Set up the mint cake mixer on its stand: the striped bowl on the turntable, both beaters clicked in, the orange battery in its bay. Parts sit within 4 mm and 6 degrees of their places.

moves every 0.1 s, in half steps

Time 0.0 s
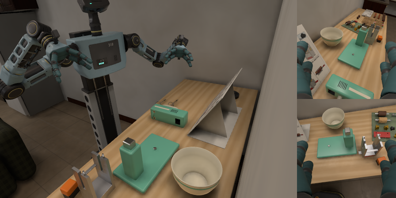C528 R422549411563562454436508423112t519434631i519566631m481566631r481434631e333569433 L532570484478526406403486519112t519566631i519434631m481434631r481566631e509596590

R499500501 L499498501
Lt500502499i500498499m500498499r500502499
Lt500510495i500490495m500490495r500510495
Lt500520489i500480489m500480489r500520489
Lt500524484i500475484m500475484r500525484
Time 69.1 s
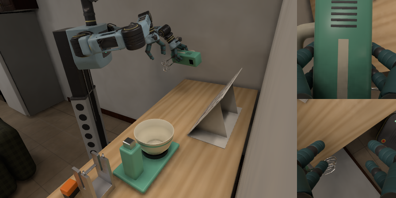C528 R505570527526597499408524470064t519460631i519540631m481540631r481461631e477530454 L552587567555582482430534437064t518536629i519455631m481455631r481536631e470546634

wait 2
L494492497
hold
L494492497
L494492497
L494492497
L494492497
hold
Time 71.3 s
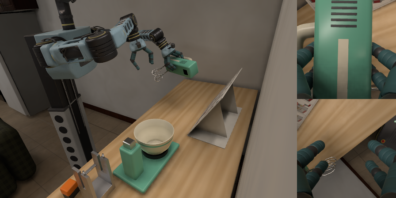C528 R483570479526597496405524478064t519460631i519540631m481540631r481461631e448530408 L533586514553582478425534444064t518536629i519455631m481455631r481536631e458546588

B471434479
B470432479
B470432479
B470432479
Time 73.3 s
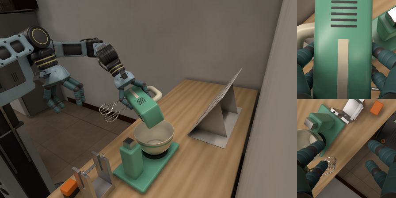C528 R423570383524597492403524495064t519460631i519540631m481540631r481461631e376530320 L479587409548582468415534459064t518536629i519455631m481455631r481536631e418546495

hold
Li501567464m501568463r501441464
hold
hold
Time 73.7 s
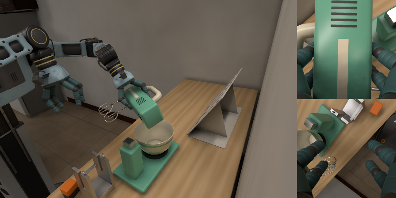C528 R423570383525597492403524495064t519460631i519540631m481540631r481461631e376530320 L478586409548582468415534459064t518536629i519455631m481455631r481536631e418546495

R490504490494488500500
R482510479489474500500
R472520463479454499500
R465528453473438499500
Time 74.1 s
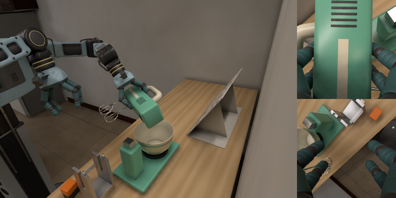C528 R421572380526596490404524483064t519460631i519540631m481540631r481461631e374531318 L479587409548582468415534459064t518536629i519455631m481455631r481536631e418546495

R460540443467428499500
R458554441466424500500
R459574439465424499500
R458594441465424499500
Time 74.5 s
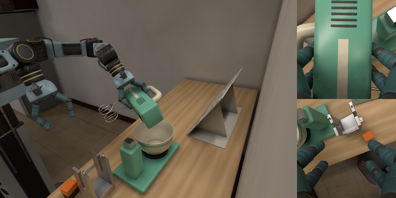C528 R416580371532593484420518442064t519460631i519540631m481540631r481461631e368533309 L479586409548582468415534459064t518536629i519455631m481455631r481536631e418546495

R460618443466428500500
R463638449470436501500
R470650459476448501500
R476656470483460500500
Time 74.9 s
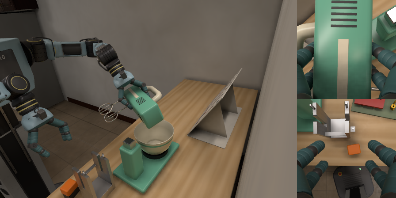C528 R411601362539590482448505415064t519460631i519540631m481540631r481461631e361540302 L478586409548582468415534459064t518536629i519455631m481455631r481536631e418546495

R483656480489474500500e490560499 Lt500460485i501567465m501568464r501441465
R487650487493484499500e499558507 Li501567465m501568464r501441465
R492626494 Li501567465m501568464r501441465
R492596497 Li501567464m501568463r501441464
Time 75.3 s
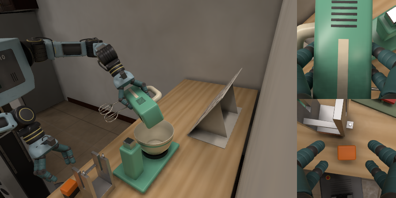C528 R409625360541589481459500409064t519460631i519540631m481540631r481461631e360550303 L479586409548582468415534459064t518536629i519455631m481455631r481536631e418546495

R494558500 Li501567464m501568463r501441464
Li501567465m501568464r501441465
Li501567465m501568464r501441465
Li501567465m501568464r501441465
